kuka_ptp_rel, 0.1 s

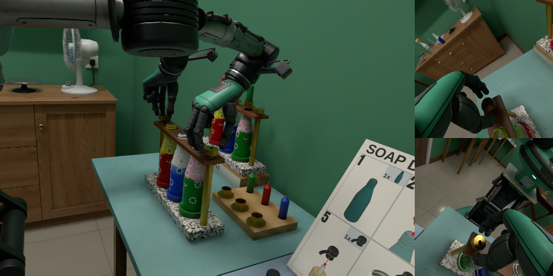R joints 99 17 -105 55 123 -113 -143, 494 -130 217, -1 -1 -100, -100 -4 1, 39, tips 15 20 124, 23 73 126, 7 73 125, -10 41 66, -22 39 60. L joints 113 20 -117 88 94 -105 158, 487 139 216, 1 1 -100, 10 -99 0, 39, tips 15 -20 124, 24 -74 125, 6 -74 125, -10 -41 65, -21 -39 60. Torso joints 293. Base. Camera 184 -679 435, 46 83 -31, 89 -45 9

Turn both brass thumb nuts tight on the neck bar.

R: PTP_REL {A1 -0.04, A2 -0.15, A3 -0.02, A4 -0.27, A5 -0.02, A6 -0.06, A7 -0.11}
R: GRIP(38.7)
L: PTP_REL {A1 -0.03, A2 0.01, A3 0.00, A4 -0.04, A5 -0.03, A6 0.01, A7 -0.05}
L: GRIP(39.3)
